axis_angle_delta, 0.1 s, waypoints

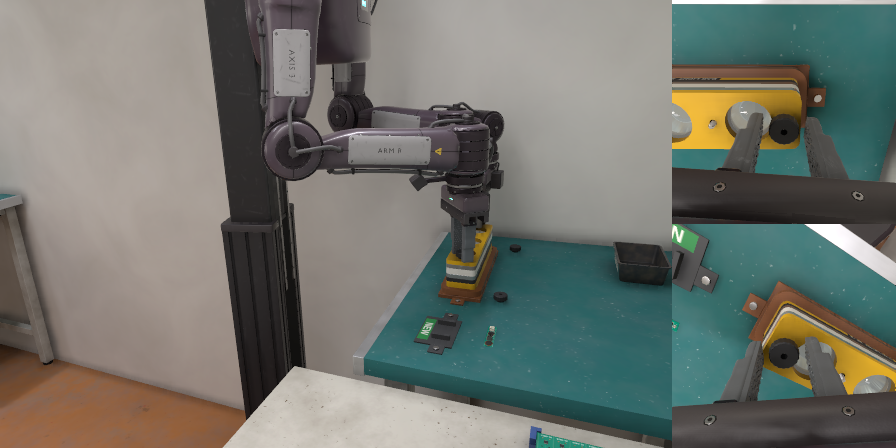R 317 -72 89, 0 0 -100, -37 93 0, 36. L 361 129 89, 0 0 -100, 30 95 0, 36. Base. Camera 278 -992 446, -21 93 -31, 98 20 -5

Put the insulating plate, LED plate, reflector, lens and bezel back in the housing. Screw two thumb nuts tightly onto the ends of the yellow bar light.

right position: 0.0 0.0 0.0; rotation: 0.00 0.00 1.00 20.9; gripper: 1.5
left position: 0.0 0.0 0.0; rotation: 0.01 -0.02 1.00 21.0; gripper: 1.5
base: 0.0 0.0 0.0
